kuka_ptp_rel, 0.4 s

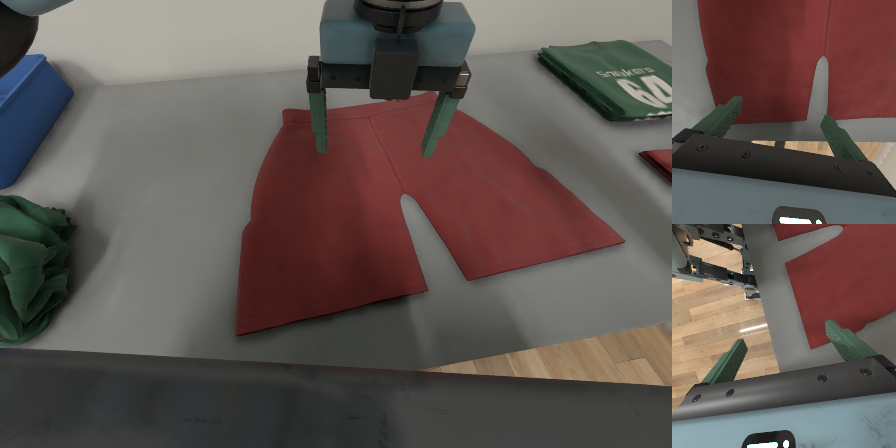R joints 24 103 34 108 132 -101 -69, 379 -394 236, -6 36 -93, 98 19 0, 110. L joints 142 8 -84 90 -71 98 -96, 457 -28 190, 0 0 -100, 0 -100 0, 110. Torso joints 301. Base. Head 3 57. Camera 216 4 387, 54 3 -84, 5 -100 0

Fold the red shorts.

L: PTP_REL {A1 0.01, A2 0.02, A3 0.01, A4 0.05, A5 0.01, A6 0.00, A7 0.03}
SET_base({forward -3.5, left 56.1, turn_left -2.53})
